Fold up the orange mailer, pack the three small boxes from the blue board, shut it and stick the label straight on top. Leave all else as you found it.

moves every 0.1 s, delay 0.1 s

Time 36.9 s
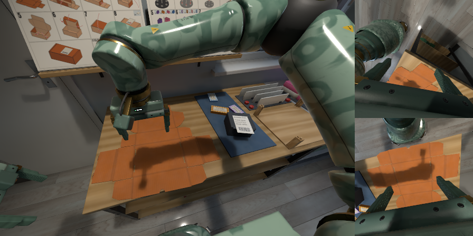C547 R476573305501600500402501478110e547508312 L402601270530595502460510591110e361537201 E486546

L547507518516557501500e498525542
L544503515515556503500e501516547
L539501513514554505500e503509547
L532499511513550506500e505502543
L526498509511545508500e506498540
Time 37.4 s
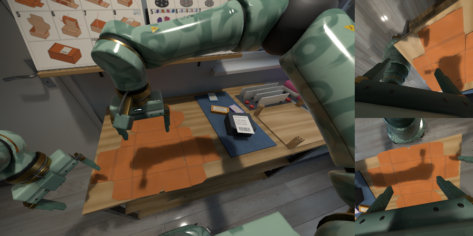C547 R476573305501600500402501478110e547508312 L423605277527596498552487585110e361549224 E486546

L520498507510540508500e508493536
L514498505508534508500e507490529
L509497504506527507500e506490522
L506497503504519505500e505492516
L504498502502511503500e503495510
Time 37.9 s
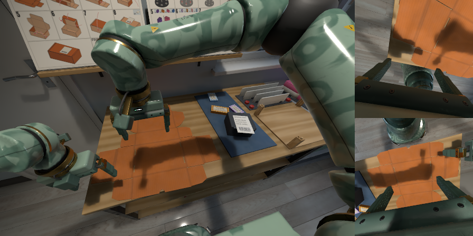C547 R476573305501600500402501478110e547508312 L433604281511599501596489524110e366546241 E486546

L502499500501505501500
hold
L500500499
hold
R501500500
R517500497500508500500 L503499500
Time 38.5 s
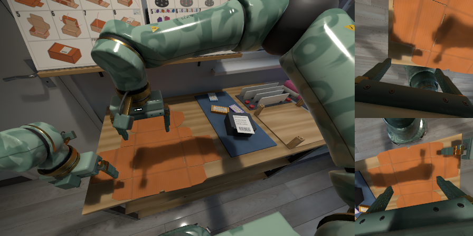C547 R476573305501600500402501478110e547508312 L434603281510599502598490516110e366545244 E486546

R538499494499520500496 L506499501500500501485
R544499494498530500500 L508502501500500501500
R536500495498536499495 L506505501500499500477
R527500495498539499500 L503507500
R525499495498540499494 L501508500500500500496
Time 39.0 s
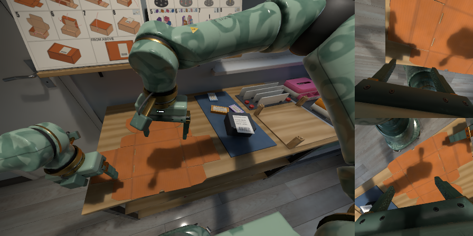C547 R492573302500600498402501518101e562509313 L436604282509600501598491517087e367545247 E486546

R528503496498540499500 L502508500
R528508496498540499494 L502508500500500500496
R527514496498540499500 L501508499
R526520496498540499495 L501508499500500500497
R525527496498540500500 L501508500
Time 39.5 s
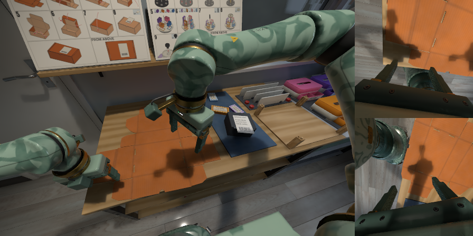C547 R506576299499600495440503580089e578514312 L437609282509600501598490517079e368548247 E486546

R524533497498539500494 L501508500500500500497
R523537497498539499500 L501508499
R521539497498540499494 L501508499500500500497
R518540497498540499500 L501508500
R515540498498540500495e516527494 L501508500501500500496
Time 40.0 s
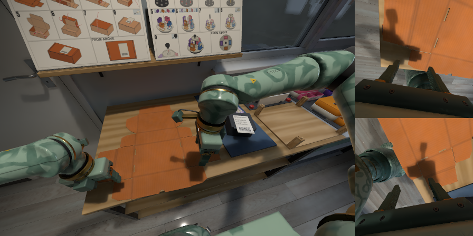C547 R519594297495600494510507599072e592528309 L437614282509600501598490517070e369551248 E486546

R512539498499540500500 L500508500
R509537499499540499494 L500508499500500500497
R506532499498540499500 L500508500
R502526500498540500489 L501508500500500500487
R500519500499539500500 L500508499
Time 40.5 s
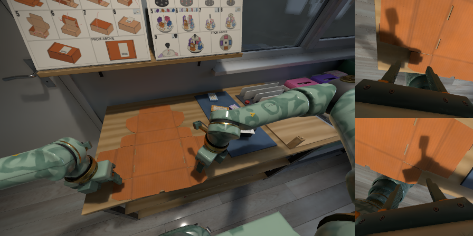C547 R524613296492600495570509571061e599543306 L437617282509600502598490517063e369553248 E486546

R500514500499539500500 L500508499
R500508500499528500500 L500506499
R501502500499512500500 L500502500500500501500
R500499500
hold
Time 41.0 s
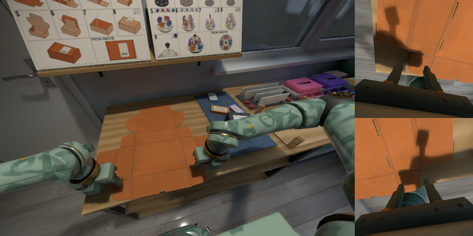C547 R525621297490600498598510517050e600551304 L438621282509600502598491517050e370555248 E486546

hold
hold
R499508497 L503508498
R498517495 L506516497
R498521495 L507519497
R498519495e494507501 L506517497
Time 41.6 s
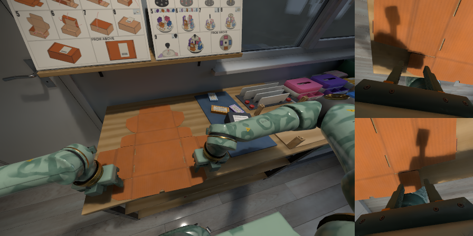C547 R524625296490600498598510517050e599554304 L439625281509600501598491517050e371558249 E486546

R498513496e495505501 L505512497
R497506498 L504506499
R495502499 L505502501
R493500499 L508501502
R494499499 L507500501
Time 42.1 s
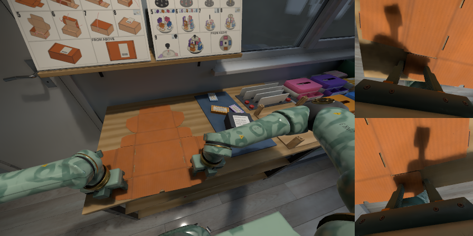C547 R523631295491600498598509517050e596557306 L441630281508600501598492517051e373561251 E486546

L505499501
R497497500 L504497501
R497496500 L504496501
R496496505 L504496504501499498500
R495497512500498502500 L503498508501498498500
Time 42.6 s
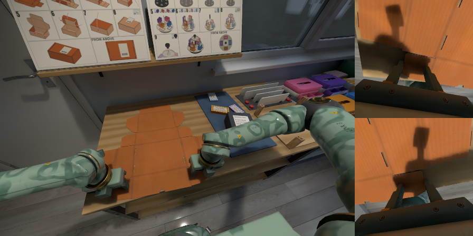C547 R522631294492600498598508517051e595557306 L442630281507600501598493517051e374561252 E486546

R494498517 L503499512500498498500
R494499518500497501500 L503499513500498498500
R494499519 L503498513500498498500
R494498519500497502500 L502498513501497498500
R494498517 L503498513
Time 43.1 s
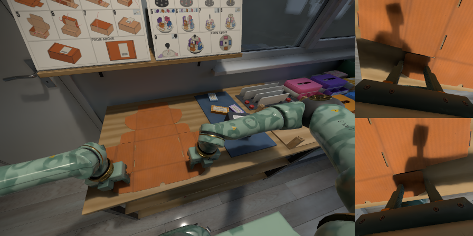C547 R521630303493600497598508520051e594555307 L442630287507600501598493521051e375561254 E486546

R495498514501498502500 L503497511501498498500
R495493508501498502500 L504493507
R494487502500499503500 L506487503501500497500
R492481498499499505500 L508481502501500495500
R489478497498499508500 L511478502502500492500
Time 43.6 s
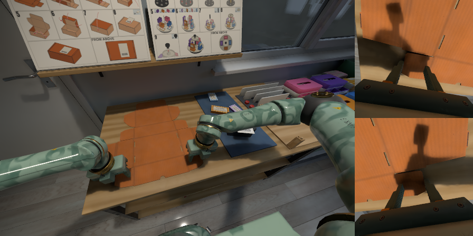C547 R520628309491600498597509522052e594553308 L442627291508600502597492523052e375559255 E486546

R486479496498500511500 L514478504503500489500
R484480496497500512500 L517479504503500487500
R481482495496499514500 L520481505504500486500
R479484494496499516500 L522485506504500485500
R477488494496500516500e508506494 L524488507504500484500
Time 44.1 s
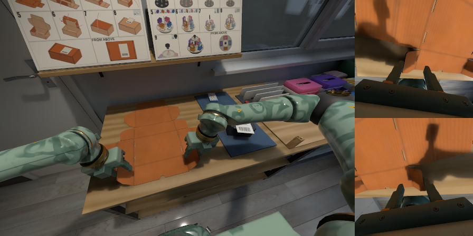C547 R514616308476597494594525522051e598551306 L447616293524597506594475523051e373556253 E486546

R476492494496500515500e503507496 L526492507504500484500
R475497493496500513500 L526498507503500486500
R475502493497500511500 L525503507503500489500
R478509494498500507500 L522510506502500493500
R482516495499500503497 L518517505501500497497
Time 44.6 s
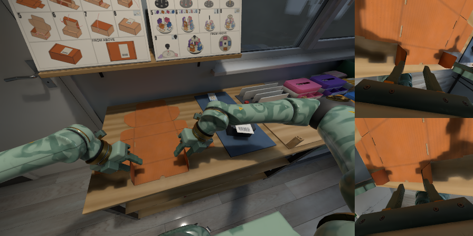C547 R502611306454588489586547520049e598555305 L460610296546588511586453521049e373560253 E486546

R486518496 L514518504501500498497
R491518496500500501495 L510518501501499499491
R495520498 L506520500
R497520499500500501495 L504520500500500500495
R497516499 L503516500
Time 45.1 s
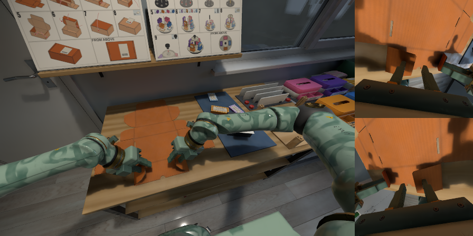C547 R495621304452587488584550520041e593562306 L466620297548587511584450521041e378568255 E486546

R497510499500500500500 L502510500
R498506499 L502506500
R499504499 L501505500
R499503499 L501503500
L501503500
